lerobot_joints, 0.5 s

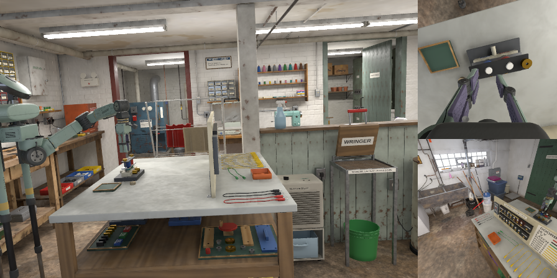R joints -45 117 81 84 64 101 -25, 752 -13 1039, 0 0 -100, 31 95 0, 36. Torso joints 615. Base. Camera 1144 -1888 1316, 5 99 -13, 100 -6 -6
{"j1.pos": -45.5, "j2.pos": 117.2, "j3.pos": 81.3, "j4.pos": 83.7, "j5.pos": 63.5, "j6.pos": 100.8, "j7.pos": -24.8, "grip.pos": 30, "t1.pos": 615.5, "forward.pos": 0.0, "left.pos": 0.0, "turn_left.pos": 0.0}

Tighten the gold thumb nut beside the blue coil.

{"j1.pos": -42.3, "j2.pos": 116.0, "j3.pos": 81.2, "j4.pos": 85.2, "j5.pos": 64.5, "j6.pos": 100.0, "j7.pos": -84.2, "grip.pos": 30, "t1.pos": 615.7, "forward.pos": 0.0, "left.pos": 0.0, "turn_left.pos": 0.0}
